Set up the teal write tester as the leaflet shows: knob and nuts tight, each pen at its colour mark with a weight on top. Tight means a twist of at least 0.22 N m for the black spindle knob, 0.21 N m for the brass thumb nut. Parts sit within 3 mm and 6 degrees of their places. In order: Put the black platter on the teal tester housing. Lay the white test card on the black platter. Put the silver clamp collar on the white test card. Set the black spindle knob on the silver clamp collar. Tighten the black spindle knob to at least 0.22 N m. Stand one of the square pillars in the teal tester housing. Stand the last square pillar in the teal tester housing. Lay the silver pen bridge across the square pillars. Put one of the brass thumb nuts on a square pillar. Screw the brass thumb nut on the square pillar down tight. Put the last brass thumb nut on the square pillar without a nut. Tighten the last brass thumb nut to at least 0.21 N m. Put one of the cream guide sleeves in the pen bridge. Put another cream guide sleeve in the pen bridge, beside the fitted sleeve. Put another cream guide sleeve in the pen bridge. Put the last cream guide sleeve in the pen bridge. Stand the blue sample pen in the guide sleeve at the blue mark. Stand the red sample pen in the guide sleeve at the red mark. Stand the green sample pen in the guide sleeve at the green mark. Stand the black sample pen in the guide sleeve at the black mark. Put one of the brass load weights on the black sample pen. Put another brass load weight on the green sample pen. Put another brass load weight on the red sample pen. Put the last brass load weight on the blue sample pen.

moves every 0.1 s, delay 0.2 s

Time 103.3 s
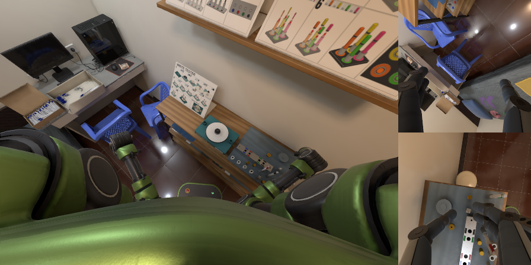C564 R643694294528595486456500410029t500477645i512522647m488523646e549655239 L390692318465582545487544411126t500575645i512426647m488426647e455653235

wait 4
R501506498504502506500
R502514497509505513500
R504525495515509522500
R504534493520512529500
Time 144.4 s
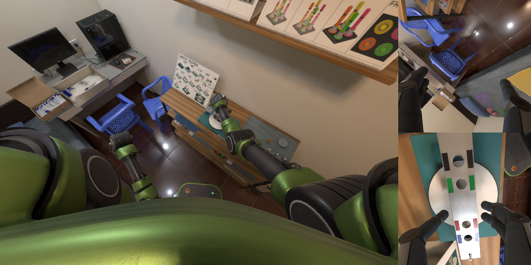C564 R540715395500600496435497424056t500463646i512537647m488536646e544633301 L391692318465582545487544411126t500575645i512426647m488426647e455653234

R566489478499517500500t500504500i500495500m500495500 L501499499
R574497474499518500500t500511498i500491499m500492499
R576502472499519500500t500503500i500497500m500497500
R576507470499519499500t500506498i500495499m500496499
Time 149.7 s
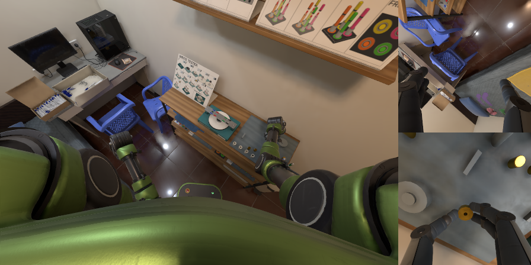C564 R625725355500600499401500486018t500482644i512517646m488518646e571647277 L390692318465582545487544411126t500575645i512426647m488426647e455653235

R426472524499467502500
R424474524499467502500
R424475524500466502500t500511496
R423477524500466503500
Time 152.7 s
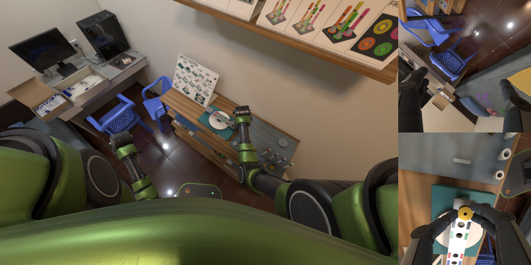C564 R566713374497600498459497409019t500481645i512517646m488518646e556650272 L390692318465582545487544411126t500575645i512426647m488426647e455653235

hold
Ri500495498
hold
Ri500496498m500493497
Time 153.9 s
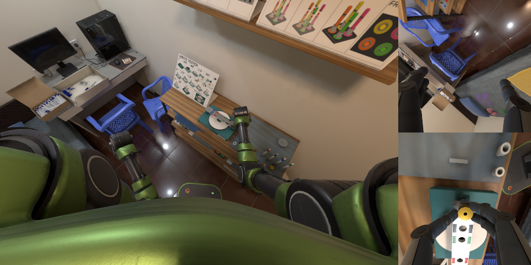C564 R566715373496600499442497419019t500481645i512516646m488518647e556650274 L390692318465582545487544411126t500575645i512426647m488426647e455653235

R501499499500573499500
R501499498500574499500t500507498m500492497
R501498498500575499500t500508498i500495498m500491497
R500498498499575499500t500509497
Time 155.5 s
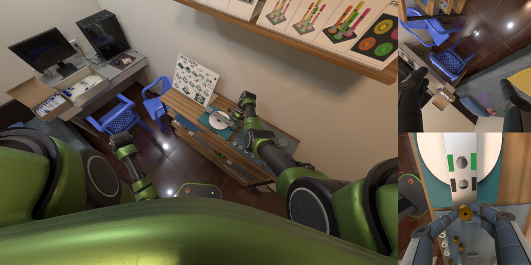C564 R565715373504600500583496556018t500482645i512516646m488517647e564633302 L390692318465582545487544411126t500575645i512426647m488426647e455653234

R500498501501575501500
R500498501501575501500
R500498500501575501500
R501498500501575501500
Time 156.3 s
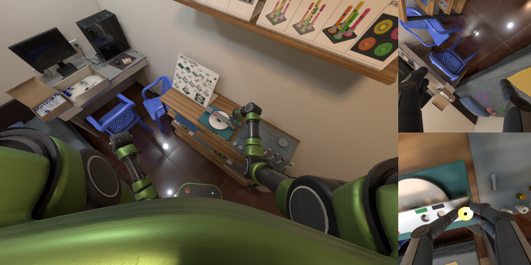C564 R565715374500600495544496410018t500482645i512516646m488517647e561649276 L390692318465582545487544411126t500575645i512426647m488426647e455653235

R500499499501527500500t500501500i500500501m500500501
Rt500498500i500502500m500502500
Rt500497500i500503500m500503500
Rt500496499i500504499m500504499
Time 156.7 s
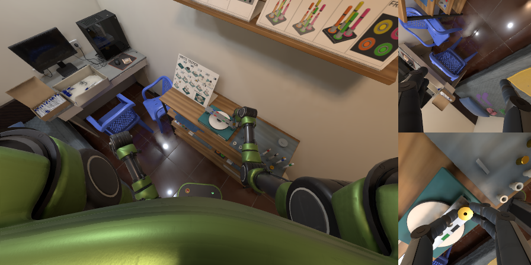C564 R566715374499600497515497401020t500481645i512517647m488519647e559650273 L391692318465582545487544411126t500575645i512426647m488426647e455653235

Rt500492500i500509500m500509500
Rt500494500
Rt500495501m500505500
R500498499500499500500
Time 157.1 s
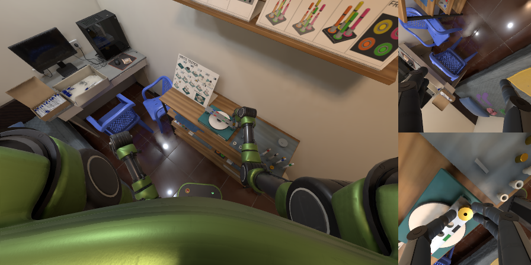C564 R565715374499600497514497401034t500474645i512524646m488526647e559650273 L390692318465582545487544411126t500575645i512426647m488426647e455653235

R500492499500493500500
R499486500500485500500i500501500
R499484500500470500500
R499487501500456500500
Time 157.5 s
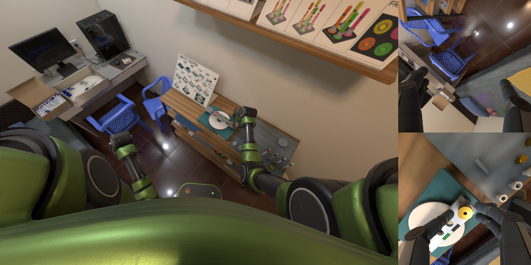C564 R565713374499600497521497402038t500472645i512527646m488527647e559650273 L390692318465582545487544411126t500575645i512426647m488426647e455653235

R500491502500442500500
R500496503500434500500
R500497504501430501500
R500498504501428501500
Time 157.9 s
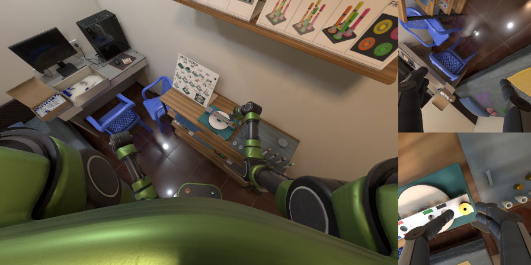C564 R565710375503600496578495438039t500472645i512527646m488527647e562647279 L390692318465582545487544411126t500575645i512426647m488426647e455653235

R499498504500428501500
R499499503500428501500
R499498502499428501500
R500498501499428501500
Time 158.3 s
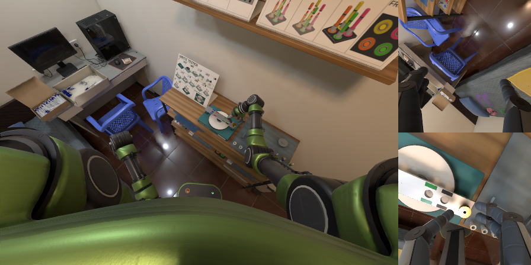C564 R565710376504600500599496516039t500472645i512527646m488527647e565640293 L390692318465582545487544411126t500575645i512426647m488426647e455653235

R500498501499427500500
R500498500499428500500
R500498499499428500500
R500499499499428500500
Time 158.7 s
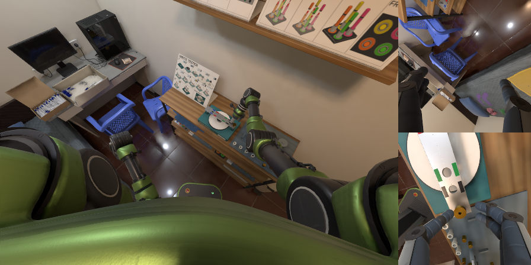C564 R566710377503600503562496578039t500472645i512527646m488527647e564629306 L390692318465582545487544411126t500575645i512426647m488426647e455653234

R500499497499427500500
R500498497500427500500
R501498496500427499500
R501499496500428499500
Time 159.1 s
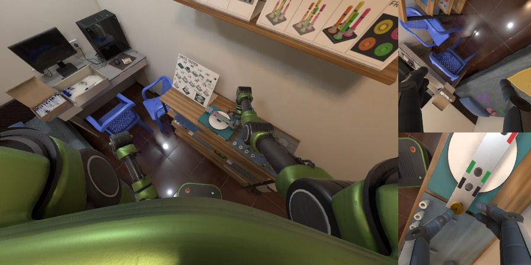C564 R566709377498600504474496596039t500472645i512527646m488527647e559627309 L390692318465582545487544411126t500575645i512426647m488426647e455653234

R501499495500428499500
R501499495500428499500
R501499495501427499500
R501499494501427499500
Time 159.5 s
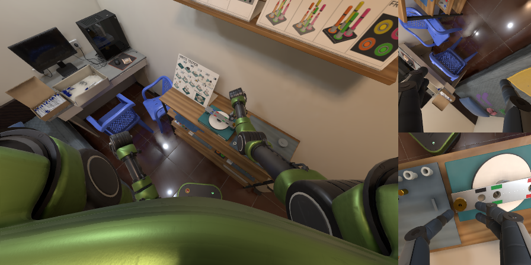C564 R566709376496600502416495555039t500472645i512527646m488527647e555636299 L391692318465582545487544411126t500575645i512426647m488426647e455653235

R501499494501427499500
R500500495501428499500
R500503496501433499500
R500507497502441499500t500503500i500496500m500496500
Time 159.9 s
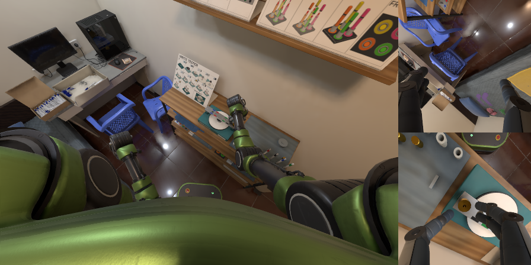C564 R566709374495600498404495474039t500472645i512527646m488527647e554645285 L391692318465582545487544411126t500575645i512426647m488426647e455653235

R501511498502458499500t500506499i500496499m500495499
R501513498501474500500t500503500i500497500m500497500
R500510499501488500500t500505500i500496500m500495500
hold
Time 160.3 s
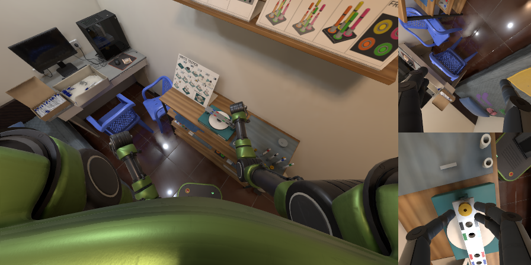C564 R566713374498600497432496427031t500476645i512524646m488524646e555649277 L390692318465582545487544411126t500575645i512426647m488426647e455653235

Rt500504500i500496500m500495500
Rt500504500i500496500m500495500
Ri500496500
Rt500503499i500498500m500498499
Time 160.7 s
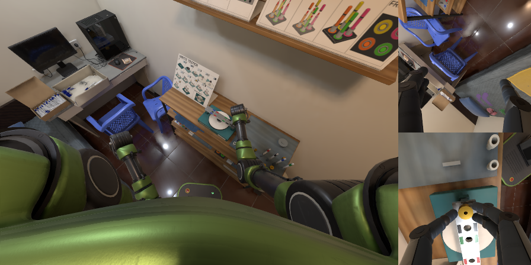C564 R566714374498600497435496424023t500480645i512520646m488519647e555649276 L391692318465582545487544411126t500575645i512426647m488426647e455653235

Rt500509496i500494498m500493497
Rt500514495i500491497m500490496
R501499499500508500500t500511496m500491497
R501498499500522500500t500511496i500491497m500490497
R501498499500541500500
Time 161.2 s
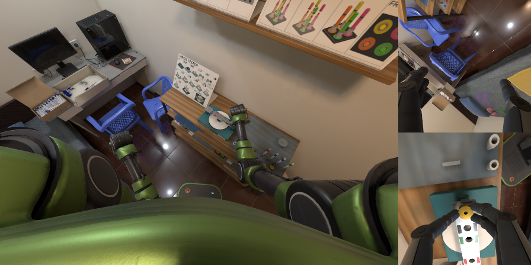C564 R566714374498600497434496425018t500483644i512518646m488517646e555649276 L390692318465582545487544411126t500575645i512426647m488426647e455653235

R502498498500558500500
R502498498500569500500
R502498497500574500500
R501498497500576499500
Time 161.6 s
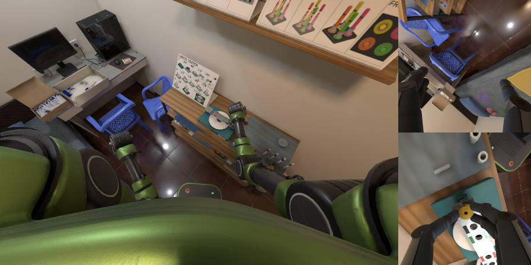C564 R566714374495600499407495464017t500483644i512518646m488517646e554645284 L390692318465582545487544411126t500575645i512426647m488426647e455653235

R500498497499577499500
R500498497499577499500
R499498497499577500500
R499498497499577500500
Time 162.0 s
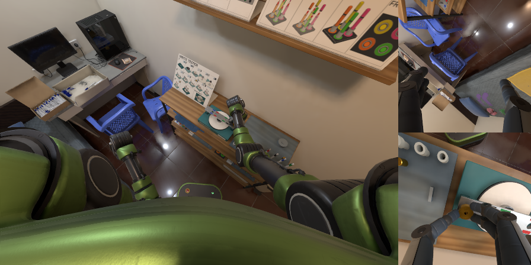C564 R566714373496600503419495558017t500483644i512518646m488517646e555637297 L390692318465582545487544411126t500575645i512426647m488426647e455653235

R498498498499577501500
R498498498499577501500
R498498499499577501500
R498498499499577501500
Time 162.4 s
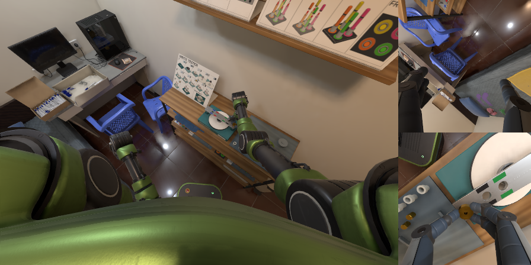C564 R565714373500600505482495598017t500483644i512518646m488517646e559631305 L390692318465582545487544411126t500575645i512426647m488426647e455653234

R498498500500577501500
R498498500500577501500
R499498500500577501500
R499498500500577501500
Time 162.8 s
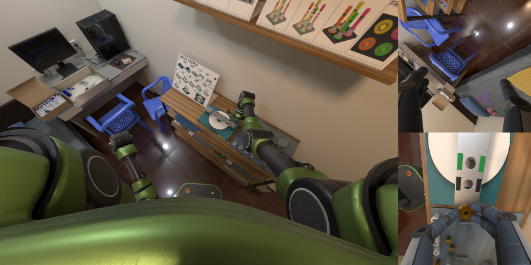C564 R565714373504600503565495576017t500483644i512518646m488517646e563634301 L390692318465582545487544411126t500575645i512426647m488426647e455653234

R499499500501577501500
R500498500501577501500
R500498500501577501500t500509497m500491497
R500499500501577501500
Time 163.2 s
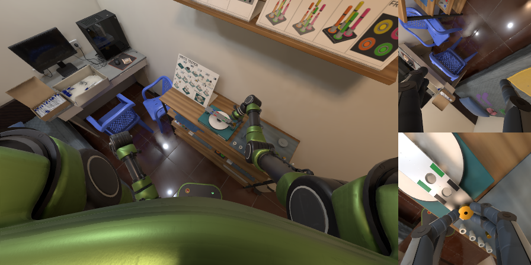C564 R565714374505600499600495497017t500483644i512518646m488517646e564643288 L390692318465582545487544411126t500575645i512426647m488426647e455653235

R501499500501577500500
R501499500502571500500
R501499499502561500500i500492497
R501499499502545500500t500505499i500496499m500496499
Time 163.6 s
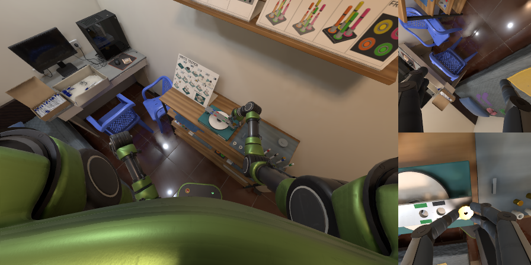C564 R565714374502600495560494420017t500483644i512518646m488517646e560648277 L390692318465582545487544411126t500575645i512426647m488426647e455653235

R500499499502527499500t500501500i500500501m500500501
R500499499501513499500t500499500i500502500m500502500
Rt500497500i500503500m500503500
Rt500496499i500504499m500504499
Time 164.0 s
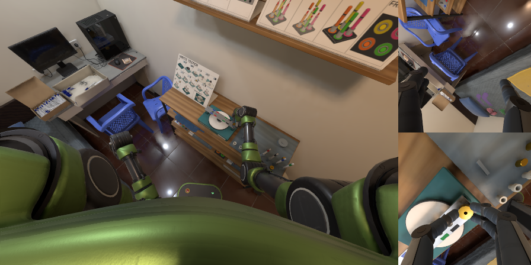C564 R565714374500600496514496401020t500482645i512519647m488518647e559650273 L391692318465582545487544411126t500575645i512426647m488426647e455653235

Rt500492500i500508500m500508500
Rt500493500m500508500
Rt500494501
R500498499500499500500m500503500
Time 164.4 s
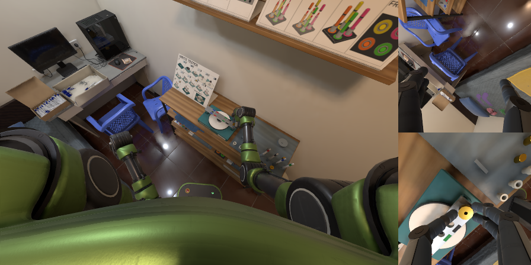C564 R565714374501600496513496401030t500476645i512524646m488523646e558650273 L390692318465582545487544411126t500575645i512426647m488426647e455653235

R500493499500493500500
R500488499500484500500
R500486500500470500500
R500488501500456500500
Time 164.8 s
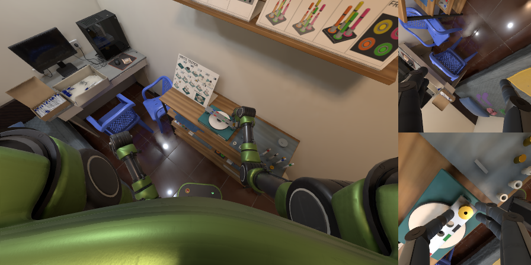C564 R565713374501600496517496402038t500472645i512527646m488528646e559650273 L390692318465582545487544411126t500575645i512426647m488426647e455653235

R500492502500443500500
R500496502500434501500
R499497503500429501500
R499498504500428501500
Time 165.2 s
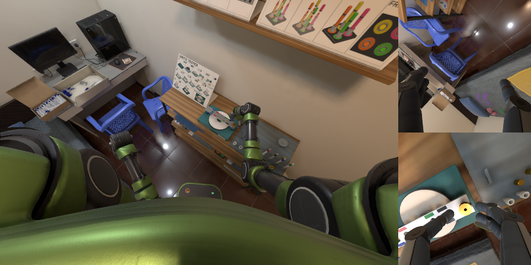C564 R565710374504600496563495423038t500472645i512527646m488528646e561648279 L390692318465582545487544411126t500575645i512426647m488426647e455653235

R499498504500428501500
R500498503499428501500
R500498502499427501500
R500498501499427501500
